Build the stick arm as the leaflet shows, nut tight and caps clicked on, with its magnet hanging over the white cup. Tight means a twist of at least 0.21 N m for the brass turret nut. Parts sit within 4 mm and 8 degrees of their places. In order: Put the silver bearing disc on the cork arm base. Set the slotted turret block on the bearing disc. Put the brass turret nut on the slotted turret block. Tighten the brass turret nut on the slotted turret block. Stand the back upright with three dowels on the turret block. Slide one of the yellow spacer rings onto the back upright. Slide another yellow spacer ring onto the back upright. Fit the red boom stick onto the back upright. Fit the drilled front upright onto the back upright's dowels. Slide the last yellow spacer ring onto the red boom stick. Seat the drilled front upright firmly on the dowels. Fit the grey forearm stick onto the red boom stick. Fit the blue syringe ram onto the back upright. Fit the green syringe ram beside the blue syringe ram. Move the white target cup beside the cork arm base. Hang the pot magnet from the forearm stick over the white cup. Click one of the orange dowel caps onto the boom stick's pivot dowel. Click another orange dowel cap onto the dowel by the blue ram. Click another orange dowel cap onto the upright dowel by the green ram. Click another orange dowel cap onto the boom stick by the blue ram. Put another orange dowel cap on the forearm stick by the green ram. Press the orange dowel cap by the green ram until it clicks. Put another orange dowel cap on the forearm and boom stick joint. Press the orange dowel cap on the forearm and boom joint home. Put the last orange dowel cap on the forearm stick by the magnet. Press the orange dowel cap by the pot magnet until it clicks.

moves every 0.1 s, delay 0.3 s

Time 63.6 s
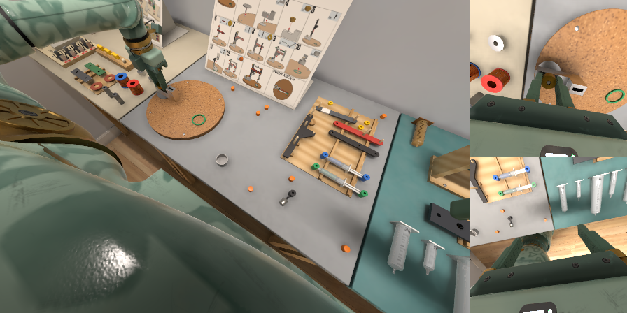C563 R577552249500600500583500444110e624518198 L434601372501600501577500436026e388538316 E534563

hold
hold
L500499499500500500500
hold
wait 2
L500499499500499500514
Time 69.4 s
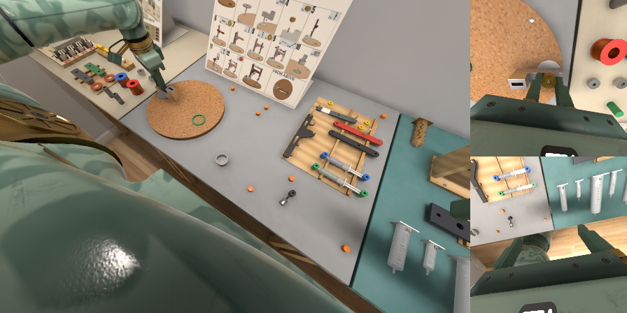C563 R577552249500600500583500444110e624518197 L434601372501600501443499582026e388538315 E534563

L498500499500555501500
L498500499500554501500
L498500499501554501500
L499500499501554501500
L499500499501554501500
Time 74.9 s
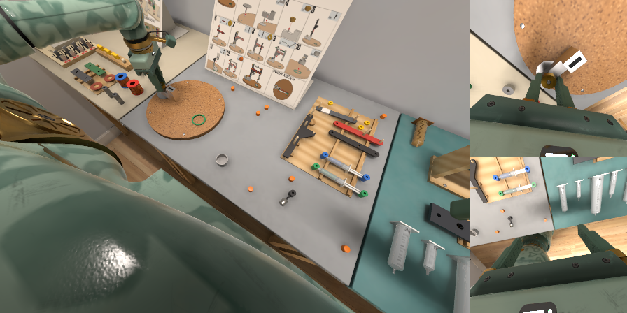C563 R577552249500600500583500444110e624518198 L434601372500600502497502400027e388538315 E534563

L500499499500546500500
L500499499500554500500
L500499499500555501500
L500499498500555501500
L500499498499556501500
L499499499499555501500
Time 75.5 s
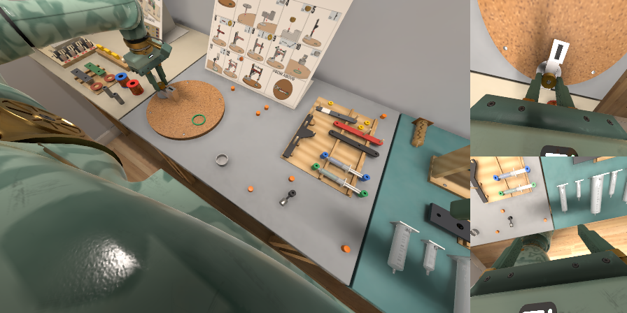C563 R577552249500600500583500444110e624518197 L434601372500600502437501422027e388538315 E534563

L499499499499555501500
L499499499500555501500
L499499499500554501500
L499499499500554501500
L499499499500555501500
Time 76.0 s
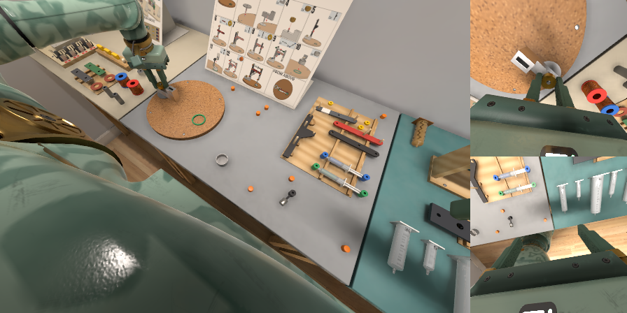C563 R577552249500600500583500444110e624518198 L434601372500600502401500515026e388538316 E534563

L499499499500555502500
L499499499500554502500
L499499499501554501500
L499499499501555501500
L500499499501555501500
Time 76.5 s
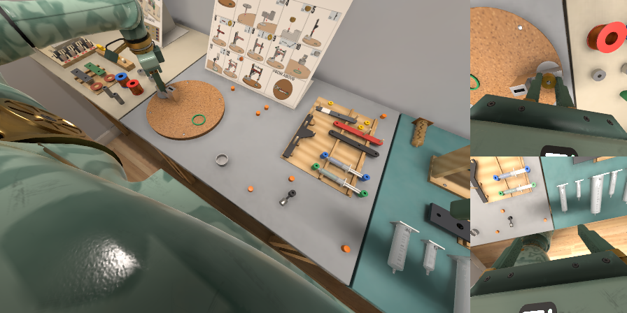C563 R577552249500600500583500444110e624518197 L434601371500600501462499593026e388538315 E534563

L500499499501555501500
L500499499500554501500
L499499499500552501500
L499499499500539501500
L499499499500525501500
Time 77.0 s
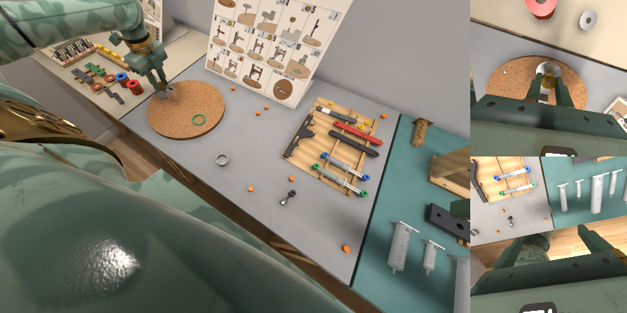C563 R577552249500600500583500444110e624518197 L434601371500600501552499586026e388538315 E534563

L499499499500519500500
L499499499500518501500
L499499499500518501500
L499499499500517500500
L499499499500517500500
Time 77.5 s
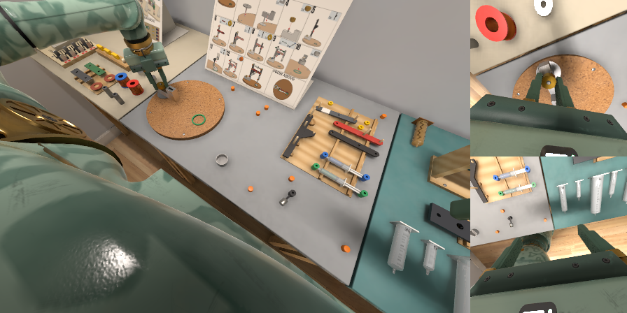C563 R577552249500600500583500444110e624518197 L434601372500600501595500532026e388539316 E534563

L499499499500518501500
L500499499500518501500
L499499499500517501500
L499499499500517501500
L499499499500518501500
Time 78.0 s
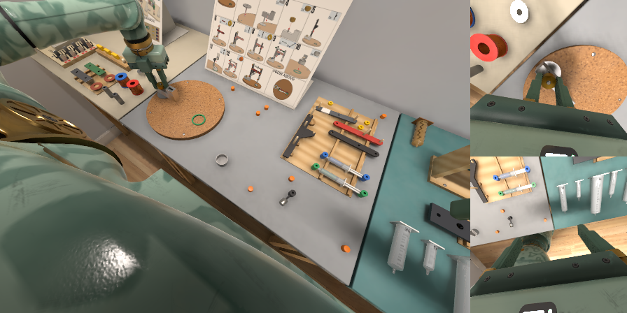C563 R577552249500600500583500444110e624518197 L434601372500600501600500498026e388539316 E534563

L499499499500518501500
L499499499500517501500
L499499499501517501500
L499499499501518501500
L499499499500518501500
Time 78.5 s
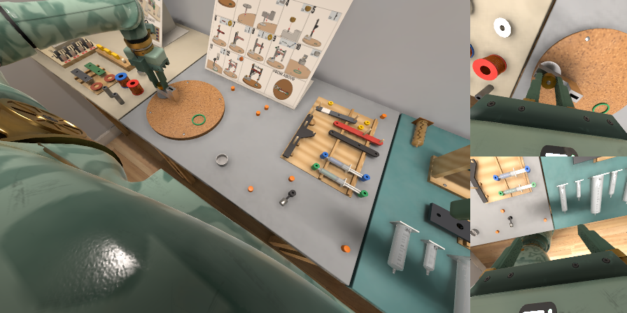C563 R577552249500600500583500444110e624518198 L434601372500600501594500465026e388539316 E534563

L499499499500517501500
L499499499500517501500
L499499499500518501500
L499499499500518501500
L499499499500517501500
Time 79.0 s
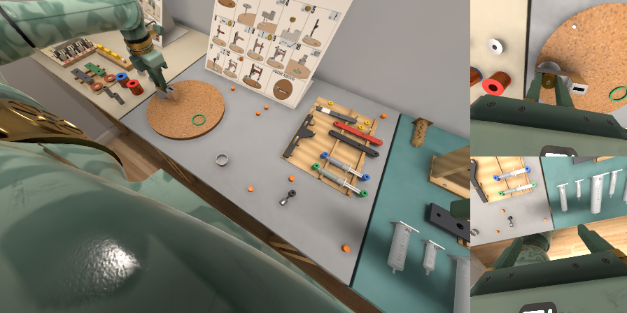C563 R577552249500600500583500444110e624518198 L434601372500600501577501436026e388538316 E534563

L499499499500517501500
L499499499500517501500
L499499499500511501500
hold
L500499499500498500500
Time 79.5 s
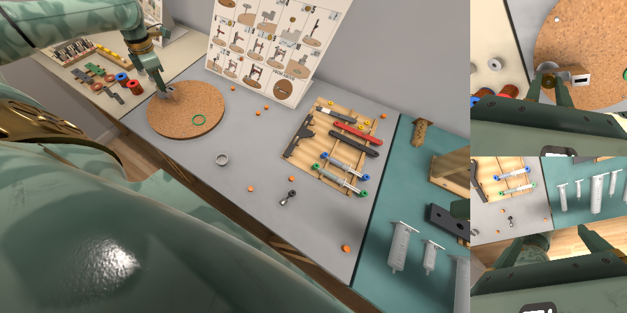C563 R577552249500600500583500444110e624518198 L434601372500600501552501415026e388538316 E534563

hold
hold
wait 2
L499500499501500500514
L499500499501496500500
L500500499500478500500
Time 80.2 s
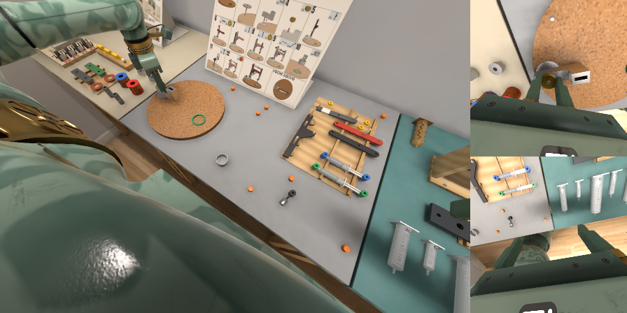C563 R577552249500600500583500444110e624518197 L434601372500600501549501413026e388539316 E534563

L500500499500459500500
L500500500500450499500
L500500500500448499500
L500499499500448500500
L500499499500448500500
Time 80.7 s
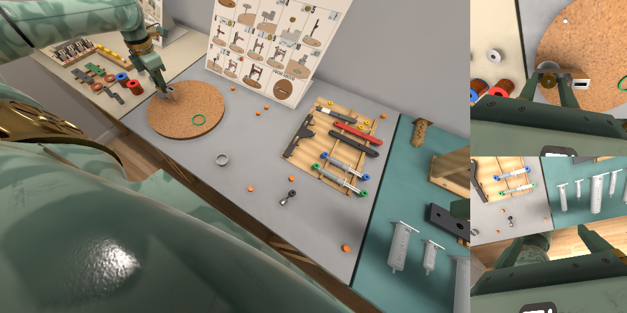C563 R577552249500600500583500444110e624518198 L434602371500600502574501433040e388538315 E534563

L500499500500448500500
L499500500500452499460
L500500500500470499500
hold
L499499499
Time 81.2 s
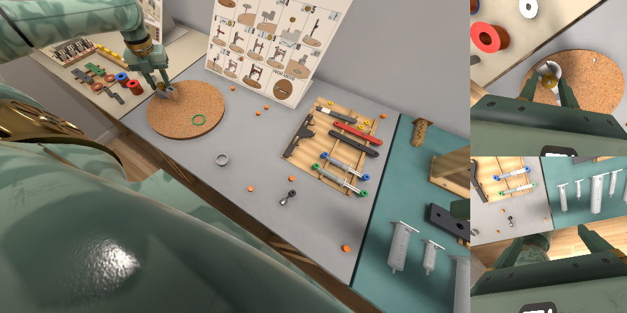C563 R577552249500600500583500444110e624518198 L434602371500600502597500524040e388538316 E534563

hold
hold
L499499499500508501500
L499499499500516501500
L499499499500520501500
L500499499500496500500
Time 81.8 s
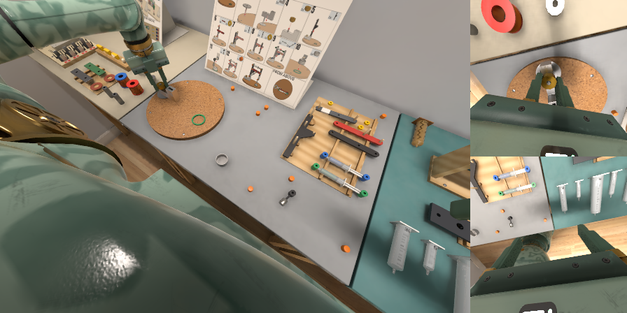C563 R577552249500600500583500444110e623518197 L434602371501600502587499549026e388538315 E534563

hold
hold
hold
hold
L499499499500503500500
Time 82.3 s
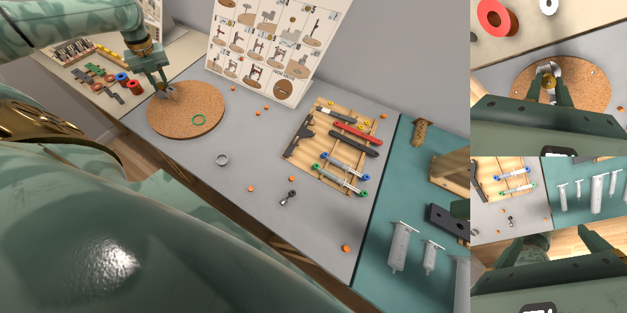C563 R577552249500600500583500444110e624518197 L434602371500600502591499542026e388538315 E534563

L499499499500506500500
L499499499500508500500
L499499499500508500500
L499499499500506500500
hold
hold
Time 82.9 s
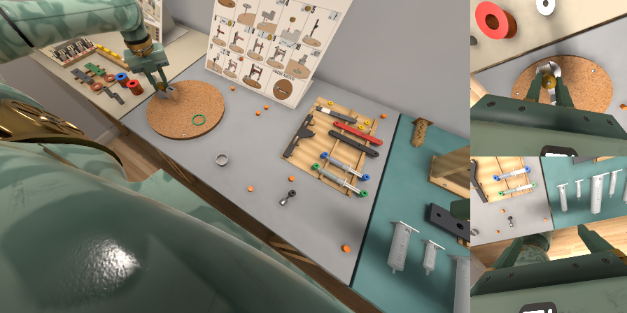C563 R577552249500600500583500444110e623518197 L434602371501600502593499537026e388538315 E534563

L499499499500503500500
L499499499500505500500
L499499499500506500500
L499499499500506500500
hold
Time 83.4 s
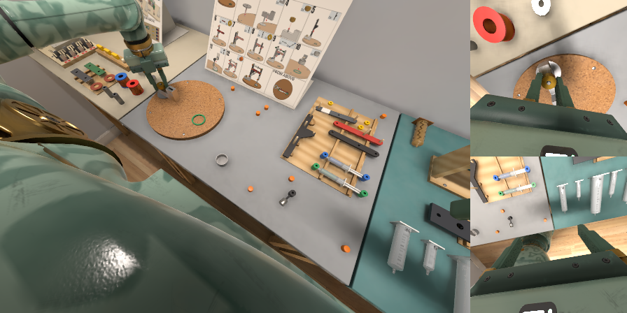C563 R577552249500600500583500444110e623518197 L434602371501600502595499532026e388538315 E534563

hold
L499499499500502500514
hold
hold
hold
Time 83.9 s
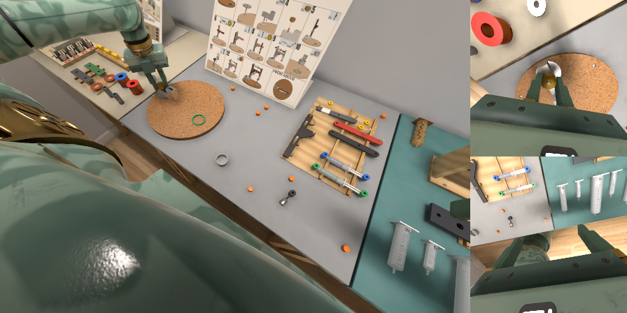C563 R577552249500600500583500444110e623518197 L434602371501600502596499526026e388538315 E534563

hold
hold
L500496500
L500492500
L500488499
L501485498
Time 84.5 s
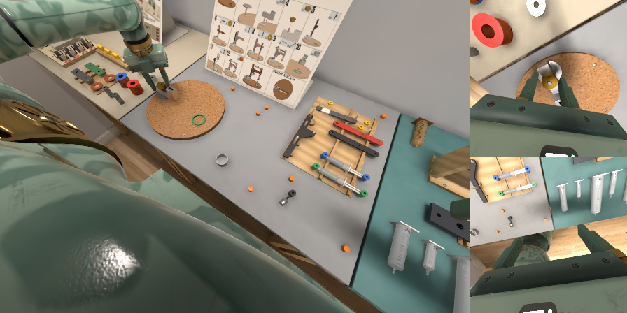C563 R577552249500600500583500444110e624518198 L434602371501600501597499525040e388537315 E534563

L504482493498502500500
L507480489495504500494
L508480488494505500500
L507481488494505500500
L505486489495504500500
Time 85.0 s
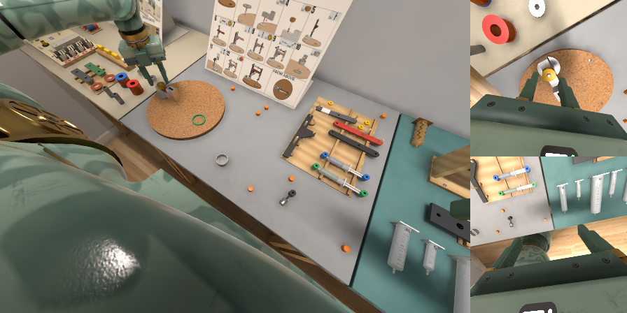C563 R577552249500600500583500444110e624518198 L435595370501600501597499524040e387535315 E534563

L504490492497503500500
L502494496498501500500
hold
hold
hold
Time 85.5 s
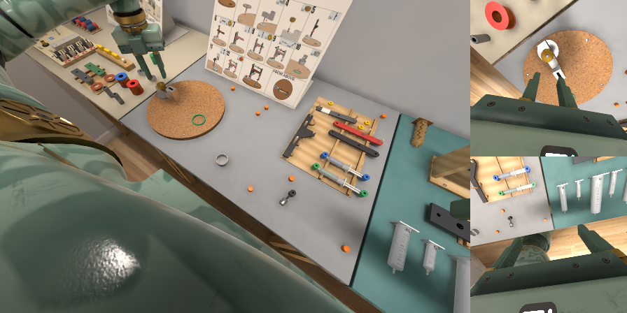C563 R577552249500600500583500444110e624518198 L438586365500600492599501516034e389540317 E534563

L500500499 B500499499
B501491493
B501477481
B502463470
B502453462
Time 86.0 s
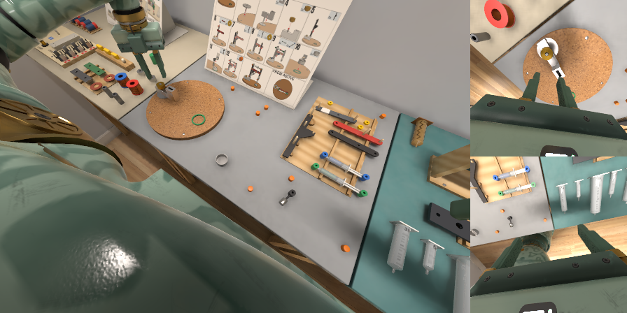C563 R577552249500600500583500444110e624518198 L438586364500600491599501516034e389541317 E534563

B502451460
B502455463
B501465472
B501479483
L498501501500500499500 B502489491
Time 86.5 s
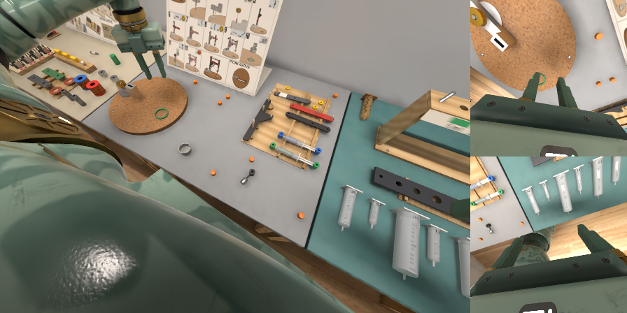C563 R577552249500600500583500444110e621518201 L438586364500600491599501516034e385541317 E534563

L497502502 B504484486
B507470475
B510458464
B511452459
B511454461
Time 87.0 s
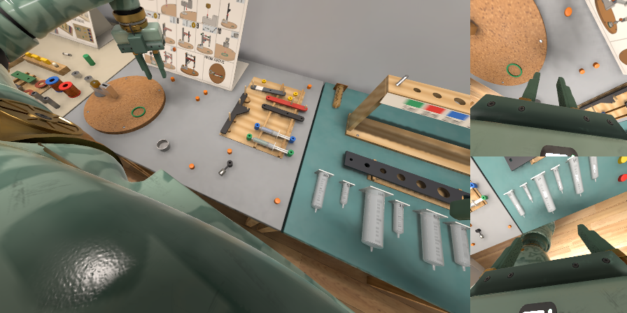C563 R577551249501600500583499444110e624518199 L439587364501600491599500516034e388540316 E534563

B509462469
B506475479
hold
hold
L497501501
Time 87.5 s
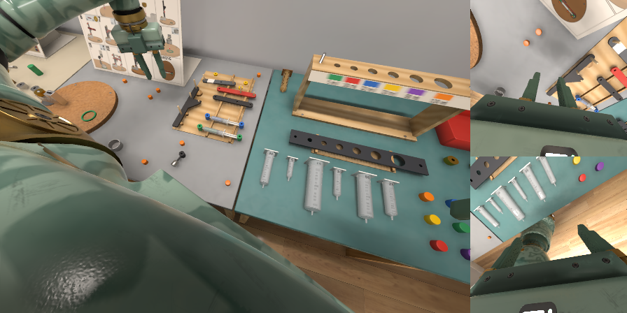C563 R577552249500600500583501444110e622518199 L438586364500600491599501516034e386540317 E534563

hold
hold
hold
hold
hold
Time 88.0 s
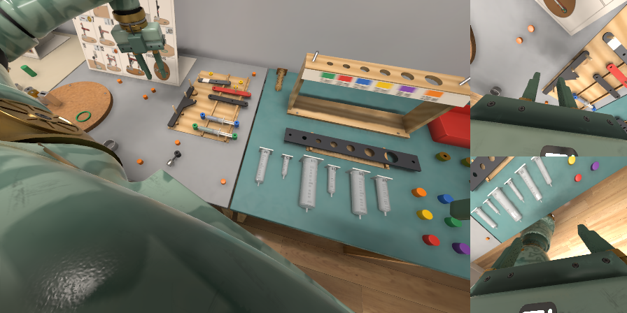C563 R577552249500600500583500444110e623518198 L438586364500600491599501516034e388540317 E534563

hold
E504498
E524487
E554470
E584454
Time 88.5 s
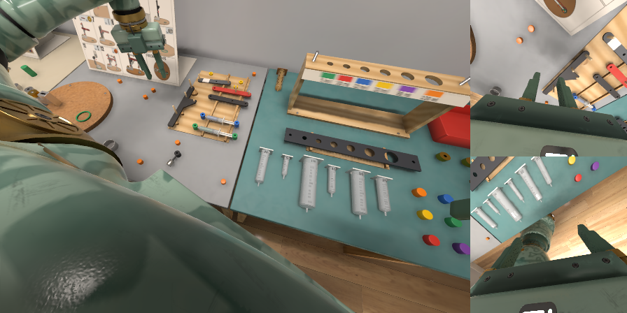C563 R577552249500600500583500444110e623518198 L438586364501600491599501516034e389540317 E534563

E600445
E596448
E572461
hold
hold
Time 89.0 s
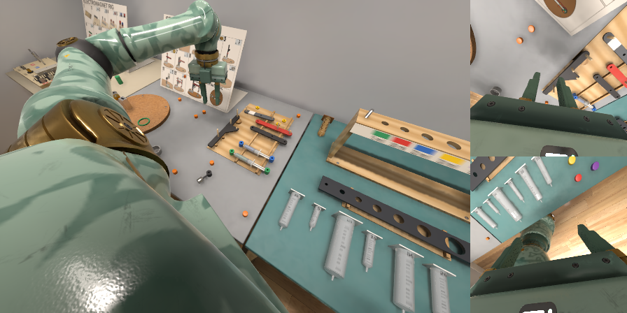C552 R577555219500600500558500419110e603521155 L487589375497600491598501481034e424543348 E555552

hold
hold
hold
hold
hold
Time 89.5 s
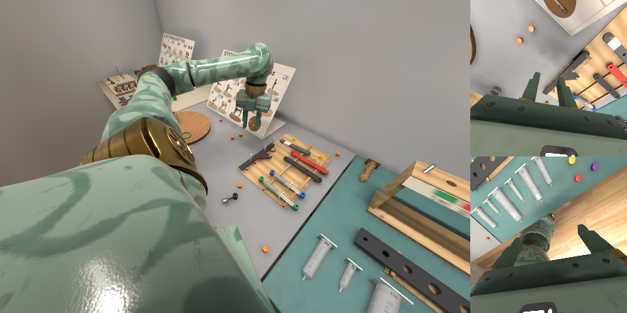C546 R573557203500600500541500409110e586523135 L515591374496600492593501462034e448545359 E566546

L501503492498505501500
L502507484496510502500
L504511475495515503500
L504514469493519504500
L505513470493519504500
L505511474493517503500
L503508481495513502500
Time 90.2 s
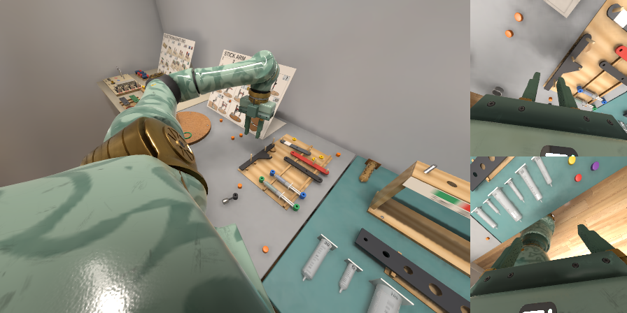C546 R573557203500600500541500409110e586523135 L516595366490599487585501447034e450550360 E566546

L500506488497508501500
L499502495499504501500
hold
hold
L500500499
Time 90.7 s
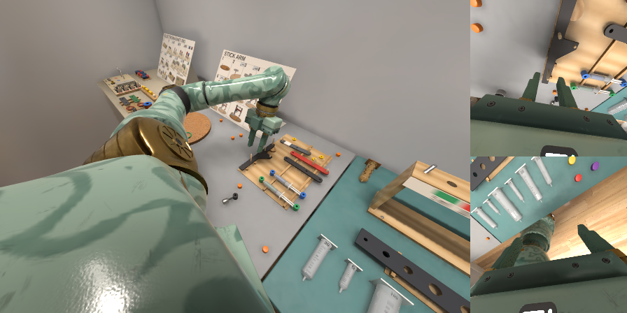C546 R573557203500600500541500409110e586523135 L518600356482597482569499427034e456558360 E566546

hold
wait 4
L499515500
L499529499
L499527499500500499500
L499517500
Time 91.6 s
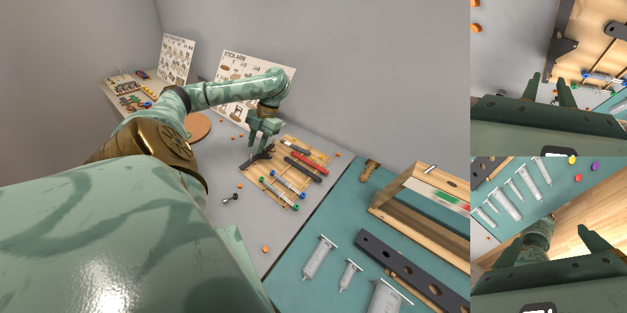C546 R573557203500600500541500409110e586523135 L518600355481597482568500427034e457558360 E566546

L499510500
L500507499
L500506500
L500504500
hold
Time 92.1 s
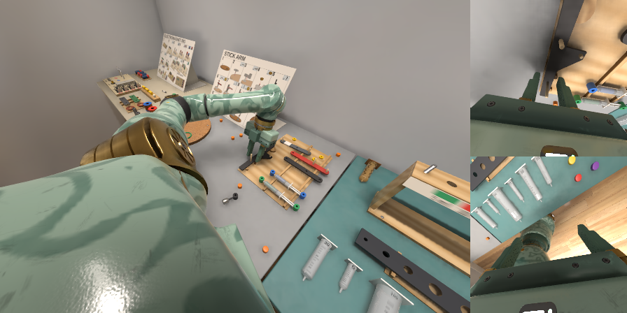C546 R573557203500600500541500409110e586523135 L518612355482597482568499427034e456564358 E566546

hold
L499500500501500500466
hold
hold
hold
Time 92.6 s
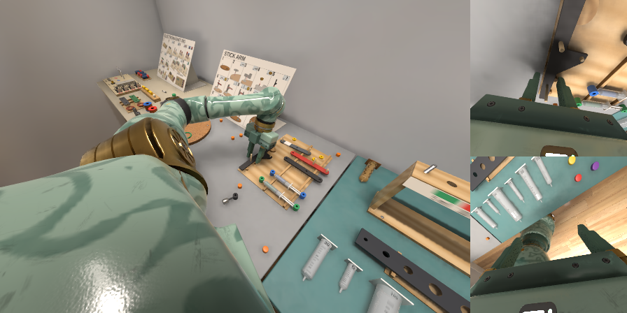C546 R573557203500600500541500409110e586523135 L518613355482597482568499427034e456565358 E566546

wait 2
L500495499
L500491500
L499486501
L497482503501499500500
L491476510508497501500
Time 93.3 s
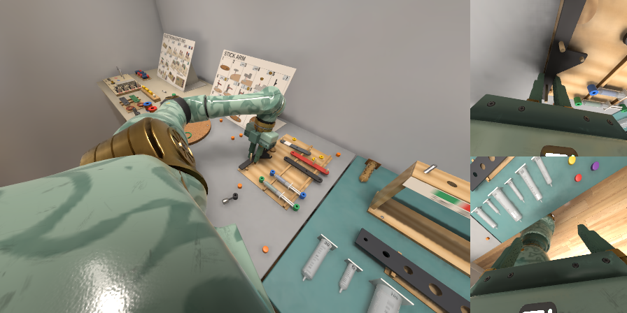C546 R573557203500600500541500409110e586523135 L518612355482597483568500427019e456565358 E566546

L484473517516494503500
L474472522522492506500
L465473525527490509500
L461477527529489510500
L460481526530488510500
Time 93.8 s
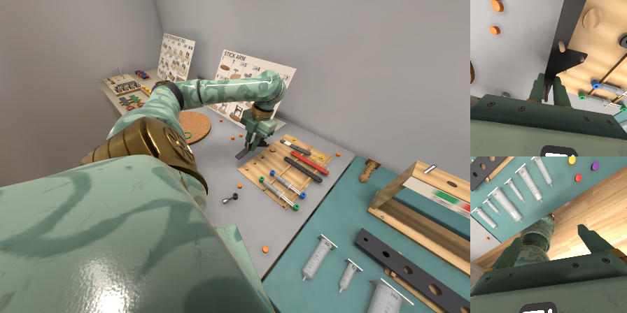C546 R573557203500600500541500409110e586523135 L513601361480598498573514433019e452555360 E566546

L462484525531488510500
L464487525531489509500
L466490525531490508500
L467491524532491507500
L468492524534493505500
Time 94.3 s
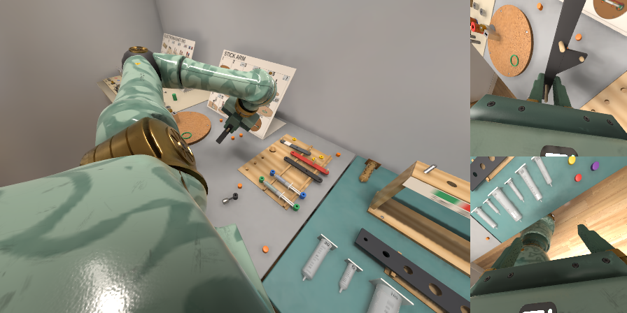C546 R573557203500600500541500409110e586523135 L492590375460581543578555470019e444535358 E566546

L469494523534495504500
L470495522534499502500
L471497521533504500500
L471499517531510498500
L470501514529516496500
